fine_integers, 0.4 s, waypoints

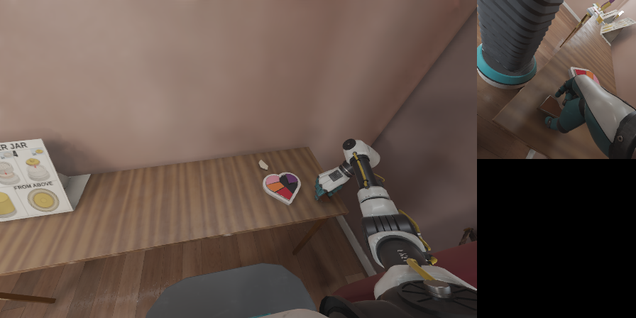R 401 -441 18, -1 0 -100, -13 99 0, 31, tips 15 15 124, 15 79 125, 6 44 74, -9 40 66, -21 39 59. Base. Camera 77 -19 691, 66 -11 -75, -17 -99 0
40109,-44149,1847,2016,-31275,59,3127,1513,1503,12435,1507,7887,12546,604,4372,7447,-943,4010,6600,-2116,3940,5927,0,0,0

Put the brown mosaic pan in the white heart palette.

40127,-44161,1827,2013,-31282,89,2322,1513,2003,12435,1507,7387,12546,669,4371,7410,-944,4011,6605,-2141,3987,5895,-7,4,-5
